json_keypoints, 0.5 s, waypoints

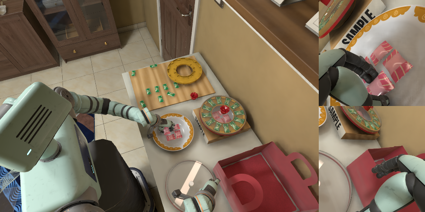R 430 -281 181, 0 0 -100, 94 34 0, 81, tips 13 -10 103, 18 89 104, 3 90 105. L 445 79 22, 0 0 -100, -99 17 0, 32, tips 12 -17 104, 18 -62 105, 3 -62 105. Base. Camera 260 -331 955, 20 51 -84, 90 -43 -5
{"right": {"points": [430.6, -280.7, 301.2, 383.1, -297.7, 181.2, 477.7, -263.4, 181.1], "thumb": [12.6, -10.4, 103.3], "index": [17.8, 89.0, 104.3], "middle": [3.4, 89.6, 105.3]}, "left": {"points": [445.1, 79.0, 141.7, 419.0, 83.8, 21.8, 470.5, 74.9, 21.6], "thumb": [12.4, -16.9, 104.4], "index": [18.1, -61.7, 105.1], "middle": [3.3, -61.8, 104.9]}, "base": [0.0, 0.0, 0.000]}

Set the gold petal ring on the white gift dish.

{"right": {"points": [430.5, -280.6, 301.2, 383.0, -297.5, 181.2, 477.6, -263.3, 181.2]}, "left": {"points": [453.3, 90.7, 174.8, 415.0, 95.6, 55.0, 490.2, 85.5, 54.6], "thumb": [12.4, -2.2, 104.3], "index": [18.1, -76.8, 105.2], "middle": [3.2, -76.3, 105.0]}, "base": [0.0, -0.1, 0.000]}
